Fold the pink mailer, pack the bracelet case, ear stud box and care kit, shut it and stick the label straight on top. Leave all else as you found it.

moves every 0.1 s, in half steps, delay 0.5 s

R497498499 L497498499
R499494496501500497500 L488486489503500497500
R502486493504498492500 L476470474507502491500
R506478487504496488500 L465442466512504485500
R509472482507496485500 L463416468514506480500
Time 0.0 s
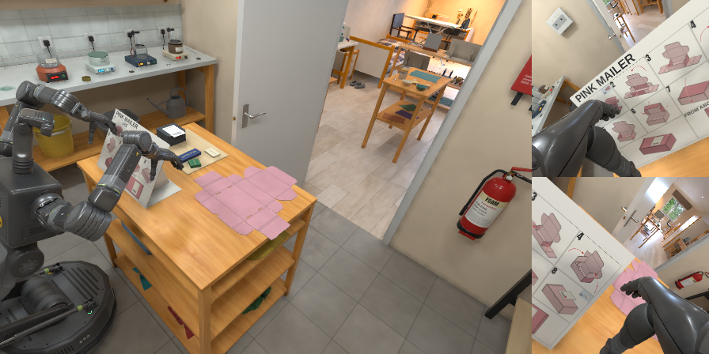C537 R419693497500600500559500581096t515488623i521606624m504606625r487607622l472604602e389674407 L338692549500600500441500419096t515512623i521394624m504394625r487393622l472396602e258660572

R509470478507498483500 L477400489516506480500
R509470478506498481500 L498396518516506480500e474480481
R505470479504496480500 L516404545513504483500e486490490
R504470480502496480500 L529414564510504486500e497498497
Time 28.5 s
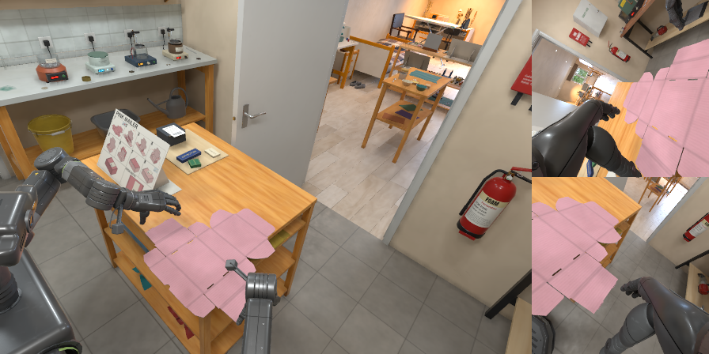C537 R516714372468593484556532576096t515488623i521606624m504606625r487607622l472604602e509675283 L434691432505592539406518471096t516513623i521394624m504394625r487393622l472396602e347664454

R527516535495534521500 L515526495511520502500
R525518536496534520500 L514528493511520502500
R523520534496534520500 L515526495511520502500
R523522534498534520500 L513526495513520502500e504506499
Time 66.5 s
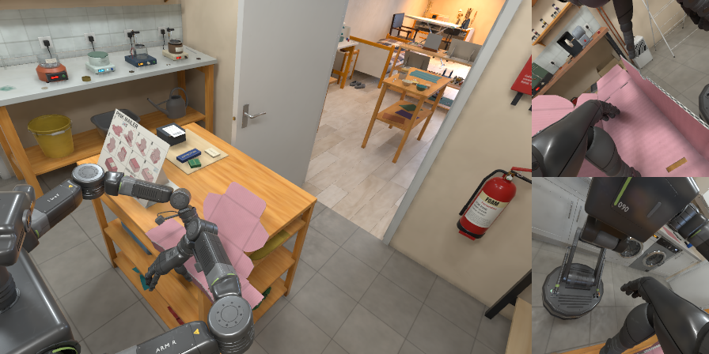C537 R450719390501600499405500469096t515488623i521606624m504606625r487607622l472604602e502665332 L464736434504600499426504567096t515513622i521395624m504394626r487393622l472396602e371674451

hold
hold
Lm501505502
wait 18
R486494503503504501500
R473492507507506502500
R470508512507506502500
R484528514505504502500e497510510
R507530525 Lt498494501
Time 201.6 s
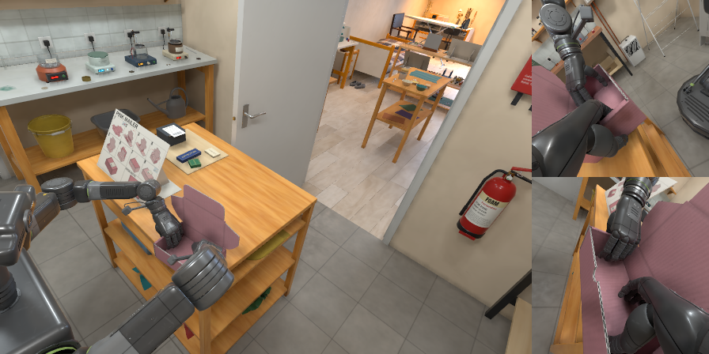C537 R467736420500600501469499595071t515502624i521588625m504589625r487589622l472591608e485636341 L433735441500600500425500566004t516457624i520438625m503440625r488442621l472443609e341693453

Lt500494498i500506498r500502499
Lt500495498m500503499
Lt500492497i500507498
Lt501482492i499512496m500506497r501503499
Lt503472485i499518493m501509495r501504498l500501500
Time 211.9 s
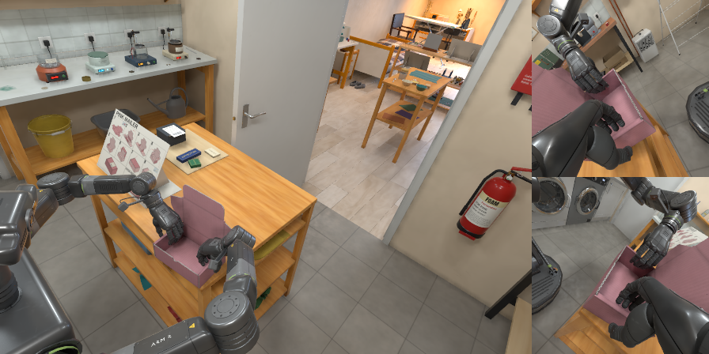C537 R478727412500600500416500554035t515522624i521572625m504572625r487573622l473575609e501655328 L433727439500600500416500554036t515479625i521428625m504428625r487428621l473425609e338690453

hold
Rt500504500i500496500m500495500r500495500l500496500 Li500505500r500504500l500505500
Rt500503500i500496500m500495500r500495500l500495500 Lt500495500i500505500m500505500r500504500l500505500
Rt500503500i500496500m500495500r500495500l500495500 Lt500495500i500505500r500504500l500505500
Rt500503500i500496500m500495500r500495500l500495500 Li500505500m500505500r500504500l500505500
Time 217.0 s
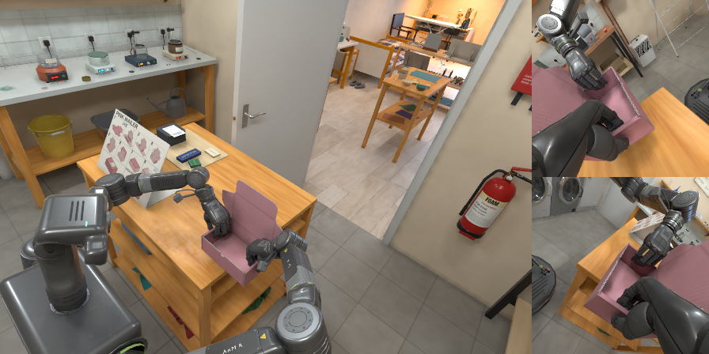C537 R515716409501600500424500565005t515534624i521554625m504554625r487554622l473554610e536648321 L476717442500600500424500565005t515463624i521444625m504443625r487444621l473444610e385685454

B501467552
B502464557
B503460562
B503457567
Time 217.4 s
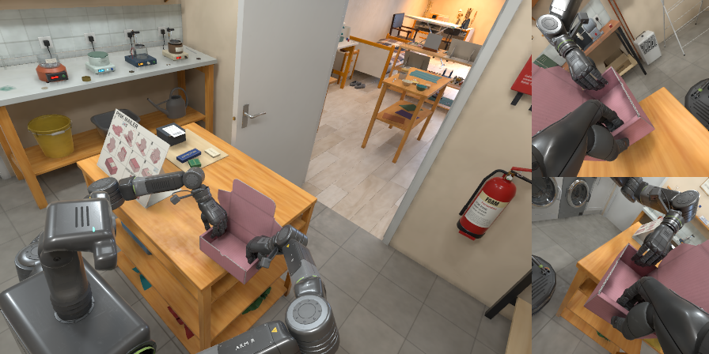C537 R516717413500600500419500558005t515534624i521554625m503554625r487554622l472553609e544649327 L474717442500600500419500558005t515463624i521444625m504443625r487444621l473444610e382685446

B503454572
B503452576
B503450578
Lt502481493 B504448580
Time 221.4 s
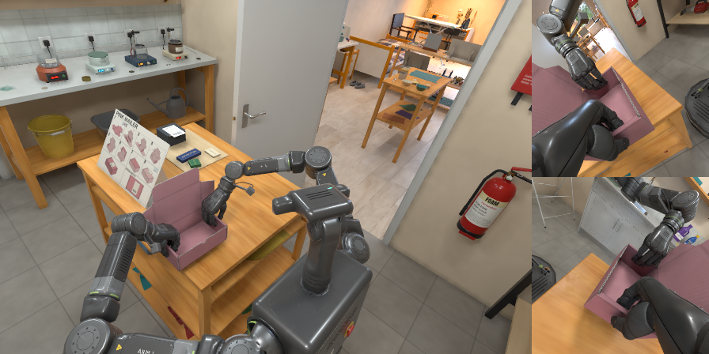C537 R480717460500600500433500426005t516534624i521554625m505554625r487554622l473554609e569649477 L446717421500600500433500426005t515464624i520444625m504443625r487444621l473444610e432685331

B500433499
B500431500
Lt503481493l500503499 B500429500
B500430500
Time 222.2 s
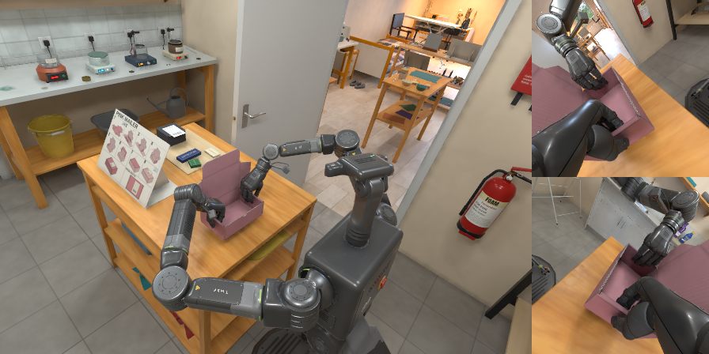C537 R516717499500600500433500426004t516534624i521554625m505554625r487554622l473554609e605649516 L482717461500600500433500426005t515464624i520444625m504443625r487444621l473444610e467685370

B500432499
B500434499
B500438500
B500440500
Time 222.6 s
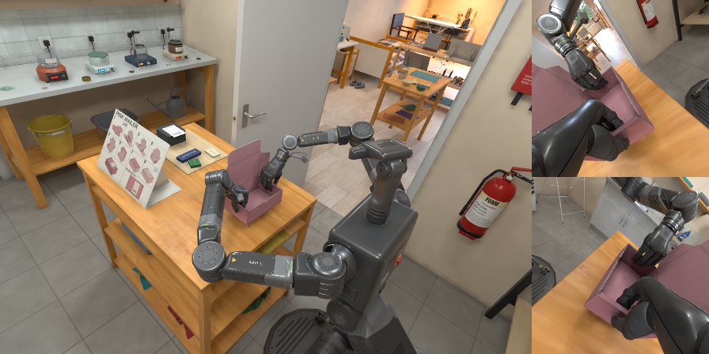C537 R537717522500600500433500426004t516534624i521554625m505554625r487554622l473554609e625649539 L502717483500600500432500426005t516464624i520444625m504443625r487444621l472444610e488685393

B500444500
Li500507497l502504499 B500448500
B500453500
B500457500
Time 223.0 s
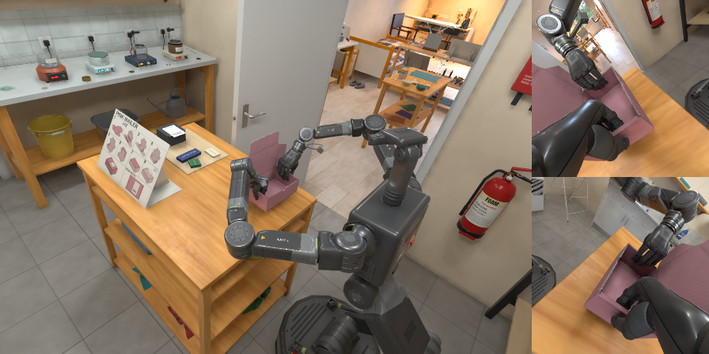C537 R556717543500600500432500426004t516534624i521554625m505554625r487554622l473554609e644649560 L522717504500600500432500426005t516464624i520444625m504443625r487444621l472444610e507685414

B500462499
Rt502520493i499493498m500490495r501498500l500498499 B500467500
B500473500
B500479500
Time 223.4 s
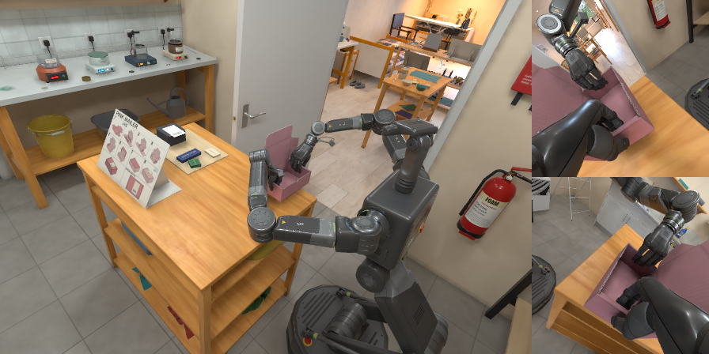C537 R571717560500600500432500426004t515534624i521554625m505554625r487554622l473554609e660649576 L537717521499600500432499426005t516464624i521444625m504443625r487444621l473445610e522685430

B500485500
B500491500
B500496501
B501495506
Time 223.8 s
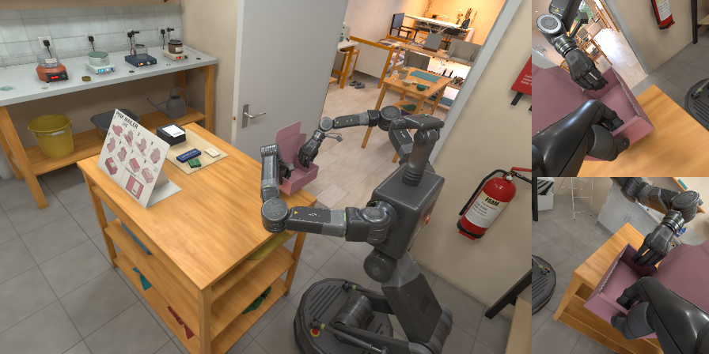C537 R581717570500600500432500426005t516534624i521554625m505554625r487554623l473554609e669649587 L547717532499600500432499426005t516464624i521444625m504443625r487444621l473445610e532685441

B502490515
B503483525
B505477534
B507470542
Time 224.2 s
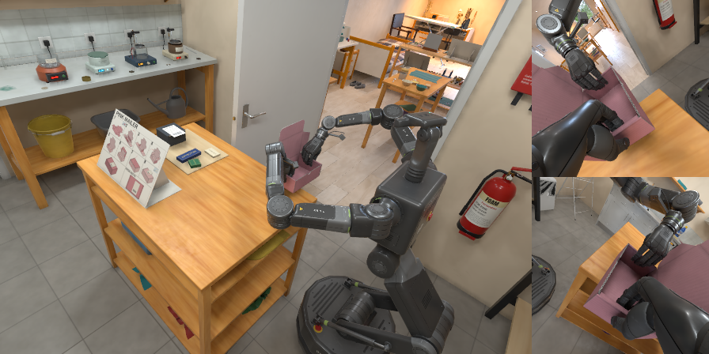C537 R584717574500600500432500426005t516534624i521554625m505553625r487554623l473553609e672649590 L550717535500600500432499426005t516464624i521444625m504443625r487444621l473445610e535685444

B508465551
B509460559
B511456565
B512452570
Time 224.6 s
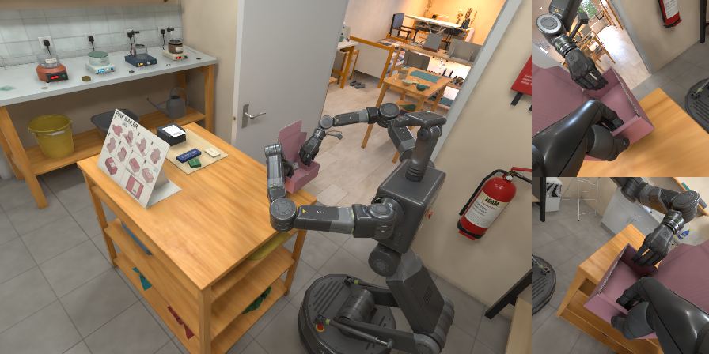C537 R580717573500600500438500422005t516534624i521554625m505553625r487554623l473553609e668649596 L548717533500600500437500422005t516464624i521444625m504443625r487444621l473445610e540685442

B513449576
B514446579
Rr500497499l502499500 B515444582
B515444582
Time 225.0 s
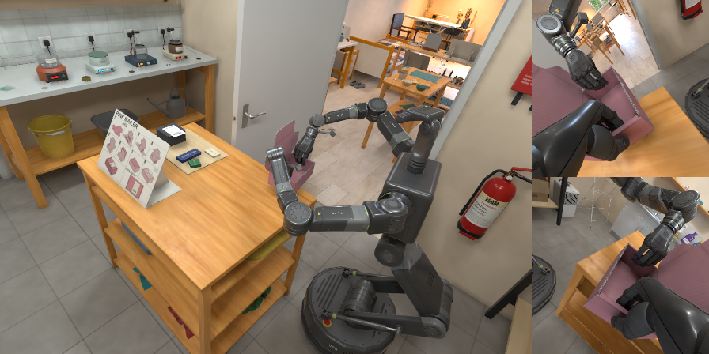C537 R571717574500600500452500413005t516534624i521554625m505553625r487554623l473553609e653649611 L547717528500600500451500413005t516464624i521444625m504443625r487444621l473445610e554685437

Lt502482493i500507498r500504498l501504498 B515444583
B515444584
B514446581
Ll501503499 B514447578
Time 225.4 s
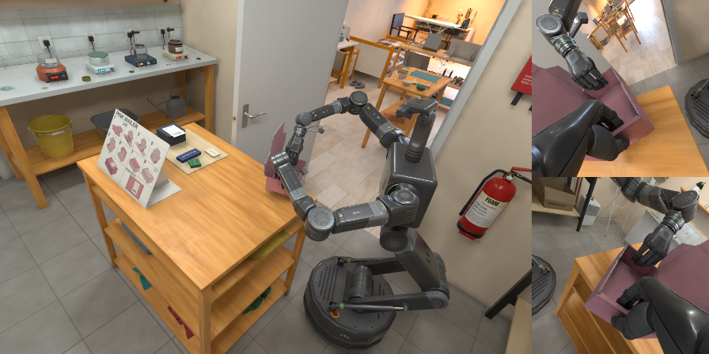C537 R559717572500600500473500404005t516534624i521554625m505553625r487554623l473554609e631649627 L546717522500600500473500404005t516464624i521444625m504443625r487444621l473445610e574685434

Li499506498 B513451572
Rt503521492l500499499 B512454567
Lt502482494 B510459560
B508464554
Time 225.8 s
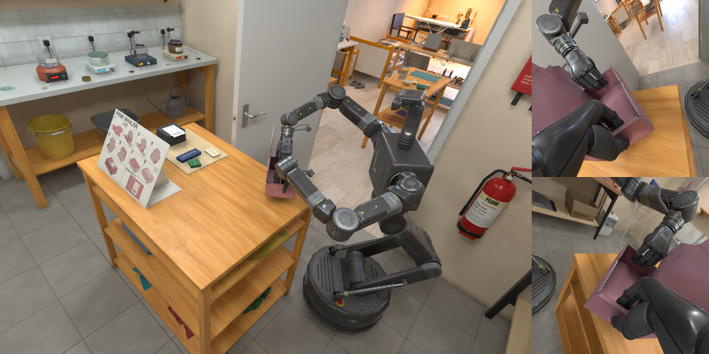C537 R547717566500600500497500400005t516534624i521554625m505553625r487554623l474554609e603649637 L547717515500600500497500400005t516464624i522444625m504443625r487444621l473445609e595685436

B507469546
B506475537
B504480528
Rl499500500 B502487519
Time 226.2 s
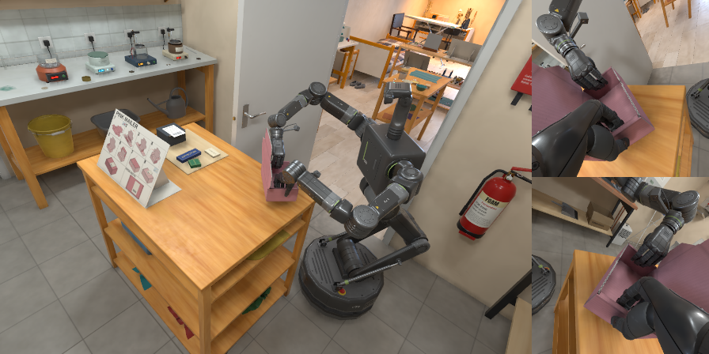C537 R538717560500600500517500401005t516534624i521554625m505553625r487554623l473554609e579649640 L548717509500600499517499401005t516464624i521444625m504443625r487444621l473445609e611685442

B501494509
hold
hold
Rl501499500
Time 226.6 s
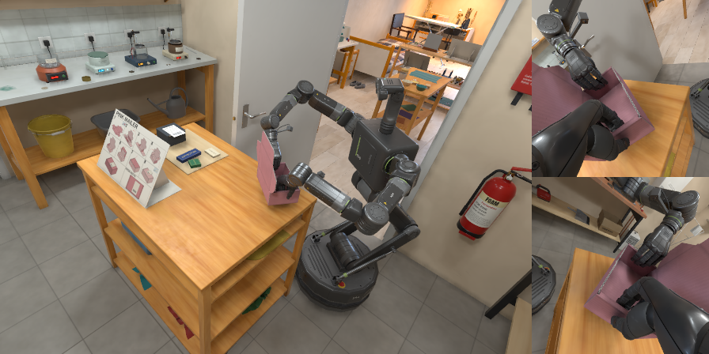C537 R534717555500600500529500404004t516534624i521554625m505553625r487554623l473554609e565649640 L550717506500600500528500404005t516464625i521444625m504443625r487444621l473445609e620685447

hold
hold
R493514511 L493514511
R487530517 L487532517
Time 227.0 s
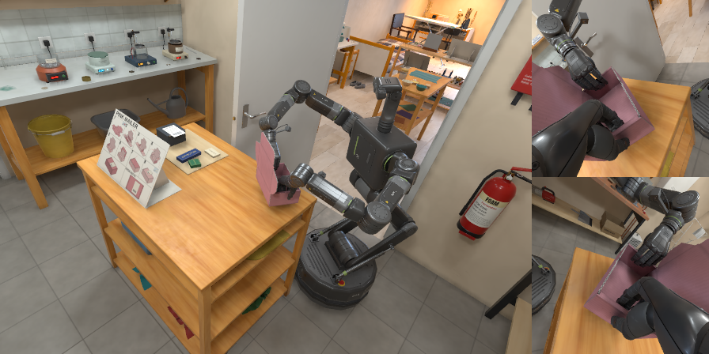C537 R534717554500600500530500405004t516534624i521554625m505554625r487554623l472554609e564649640 L550717505500600500530500405005t516464625i521444625m504443625r487444621l473445609e621685447

R485542518 L487542517
R489540512 L491538512
R498530505 L498530505
R503522501 L503524501m500504498
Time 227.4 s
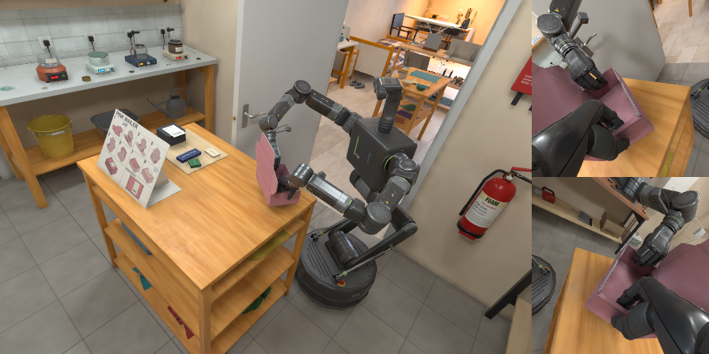C537 R534718555500600500530500405004t516534624i521554625m505553625r487554623l473554609e563649640 L550718506500600500530500405005t516464625i521444625m504443625r487444621l473445609e621686448

hold
R503504501
L502500499l500503499
hold
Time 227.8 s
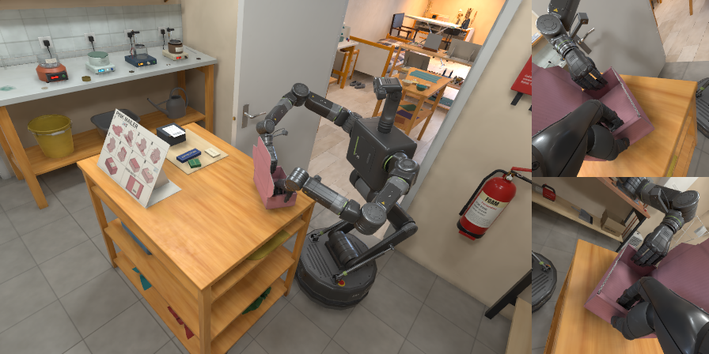C537 R531726557500600500530500405004t516534624i521554625m505554625r487554623l473554609e562654640 L547726508500600500530500405005t516464625i521444625m504443625r487444621l473445609e619689450

R502500499
R502500499500500500500t501511497i500497499m500495498r500498499 L502500499500500500500t501491497i500503499m500502499r500502499l501501499
Rt500501500i500501500m500499500r500500501l500501500 Lt501500500i500501500m500501500r500501500l501500500
Rt500499500m500501500r500501500 Lt500501500i500499500m500499500r500499500l500499500
Rt500499500i500502500m500502500r500502500l500502500 Lt500501500i500498500m500498500r500498500l500498500
Rt500498500i500502500m500502500r500503500l500503500 Lt500502500i500497500m500497500r500497500l500497500
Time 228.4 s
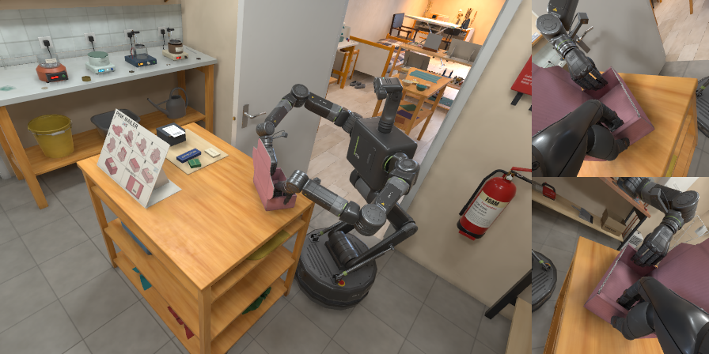C537 R531727557500600500530500405005t516534624i521554625m505554625r487554623l473554609e562655640 L548727508500600500530500404005t516464625i521444625m504443625r487444621l473445609e619690450

Rt500498500i500503500m500503500r500503500l500503500 Lt500502500i500497500m500497500r500497500l500497500
Rt500492499i500510500m500510500r501511499l500509500 Lt500508500i500492500m500492500r500492500l499490500
Rt500489500i500515500m500512500r501515499l500512500 Lt500512500i500487500m500487500r500487500l499485500
Rt500491500i500513500m500513500r501510499l499514500 Lr501490500
Rt500496500r500507500l500509500 Lm500494500r501493500l500492500
Rl499506500
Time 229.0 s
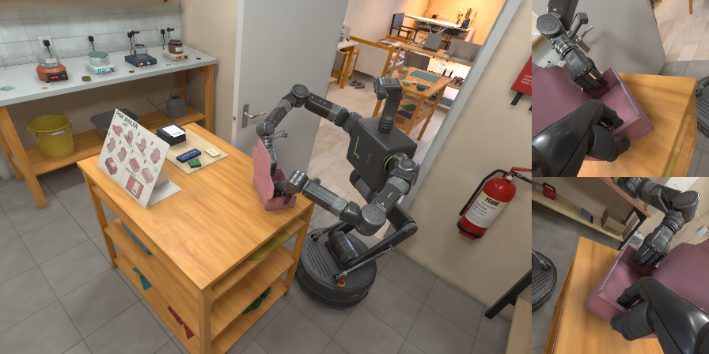C537 R531727557500600500530500405010t515531625i521556625m504556625r487557623l473557609e562655640 L547728508500600500530500405011t516466625i521441626m504441625r487441621l473442609e620691450

hold
hold
hold
hold
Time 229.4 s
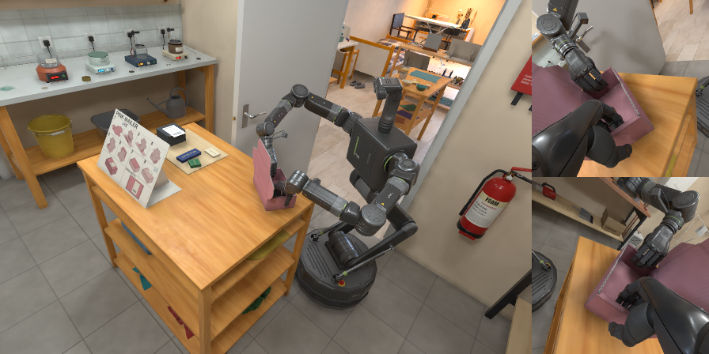C537 R531727557500600500530500405034t515521625i521571625m504570625r488570622l473571609e562655640 L548728508500600500530500405034t516478625i521428626m504428625r487429621l472427609e620690450

hold
R503472501 L501474502
R503448501 L501448502
R503430501 L503428501
R503434501 L504434501
R502456499 L502456499e492476503
R502480499 Le496484501
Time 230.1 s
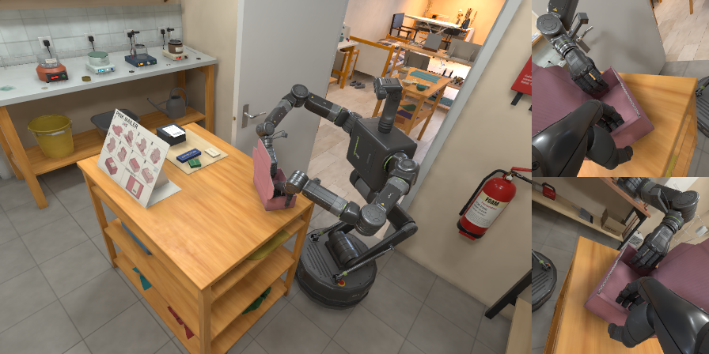C537 R531727557500600500530500405036t515521624i521572625m504572625r488572622l472575609e562654640 L548727508500600500530500405036t515479625i521428626m504428625r488427621l473425609e619690450

L500496500
hold
hold
hold
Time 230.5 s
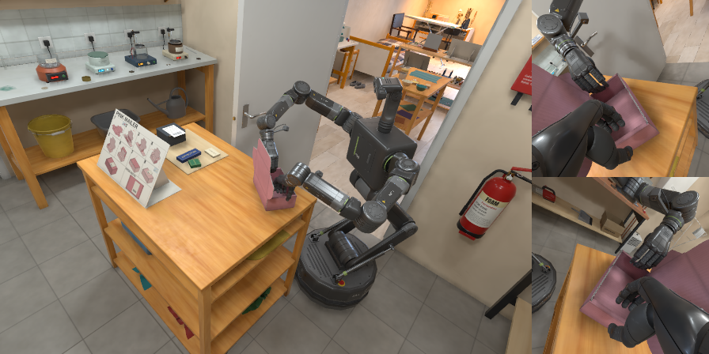C537 R531715557499600500530500405036t515521624i521572625m504572625r488572622l472575609e564649641 L548715508500600500530500405036t515479625i521428626m504428625r488427621l473425609e618685450

hold
L504498499
hold
hold
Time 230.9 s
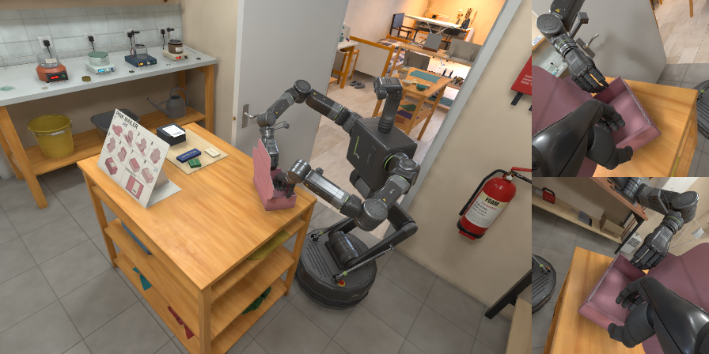C537 R531714557500600500530500405036t515521624i521572625m504572625r488572622l472575609e564649641 L547715508500600500530500405036t515479625i521428626m504428625r488427621l473425609e618684450

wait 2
Rt499497501i499505501m500496498r500499499
Rt499487502i497516502m500483487r500487493l501495499
Rt500476501i496525501m501474469r501473477l504478490
Rt500474498i495523498m502477461r502471457l507464469
Rt501480497i497517496m502489468r503484455l505473458
Rt500489497i498508497m501497483r502495472l503489464
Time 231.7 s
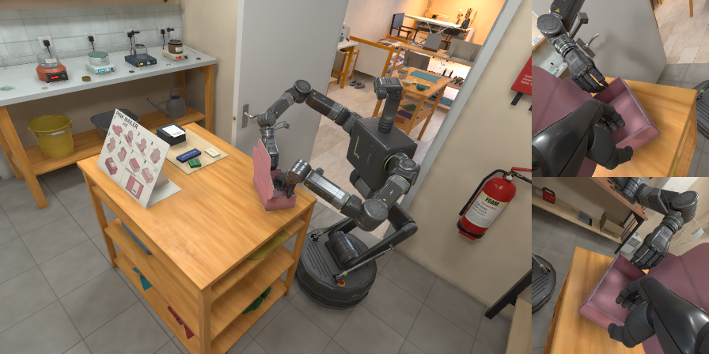C537 R531714557500600500530500405036t515521624i521572625m504572625r488572622l472575609e564649641 L548715508500600500530500405036t515479625i521428626m504428625r488427621l473425609e618684450

Rm500499493r500499492
Rm500501495r500500498
Rr499500497l500501497
hold
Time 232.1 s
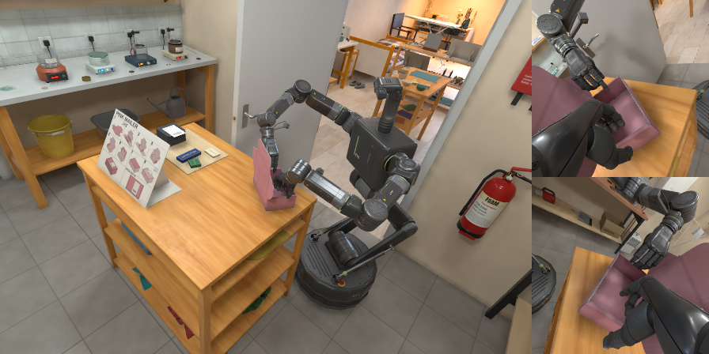C537 R531714557500600500530500405061t515495625i516599626m506544588r490541587l478542588e564649641 L548715508500600500530500405036t515479625i521428626m504428625r488427621l473425609e618684450

Rr500500498
hold
hold
hold
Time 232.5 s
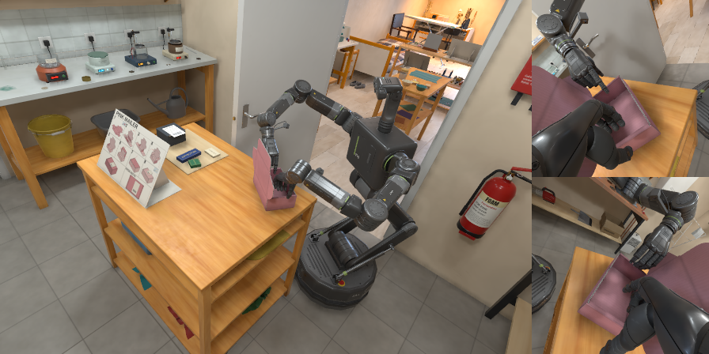C537 R531714557500600500530500405072t515488623i515605624m506543575r490540569l479538561e564649641 L548715508500600500530500405036t515479625i521428626m504428625r488427621l473425609e618684450

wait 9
R509476501
R517450505
R523420507 L503496501
R529404509
R530392508
R531392510
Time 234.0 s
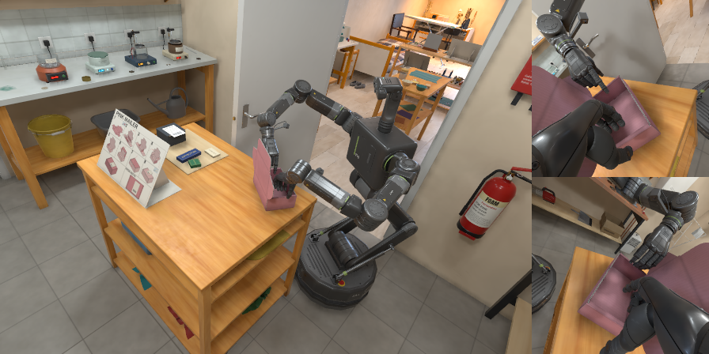C537 R531713557500600500530500405072t515488623i515605623m506544574r490540566l478539559e564648641 L548715508500600500530500405036t515479625i521428626m504428625r488427621l473425609e618684450

R531390510
R530394508e529456505
R528410507e525462500
R523430505
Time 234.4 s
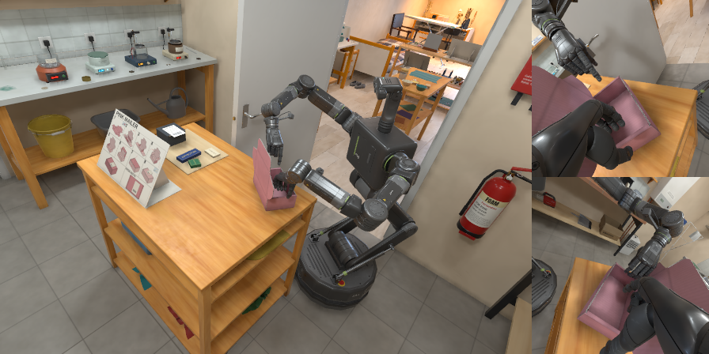C537 R536696559499600500530500405072t515488623i515605623m506544574r490540566l478539559e569641645 L548714508500600500530500405036t515479625i521428626m504428625r488427621l473425609e618684450

R514460504
R505482502
hold
hold
